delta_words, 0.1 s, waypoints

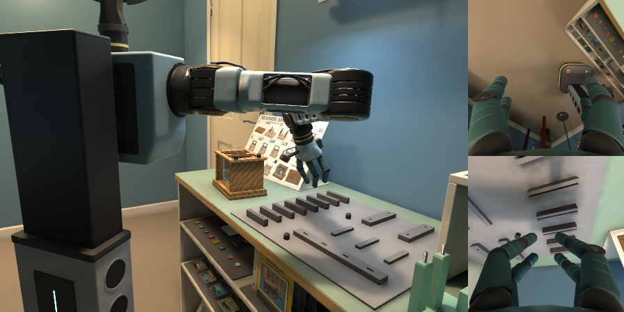R 264 273 916, 35 93 12, -32 0 95, 26, tips 19 -21 131, 19 21 131, -19 21 131, -19 -21 131. L -559 70 1183, 0 100 0, 94 0 -34, 112, tips 19 66 131, 19 -66 131, -19 -66 131, -19 66 131. Base. Camera 1203, 0 21 98, 100 -2 0

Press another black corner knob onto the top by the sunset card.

R right 60 down 21 near 30 ccw 4 open 1m500500500r500500500 L away 1 tipaway 0 B500499500
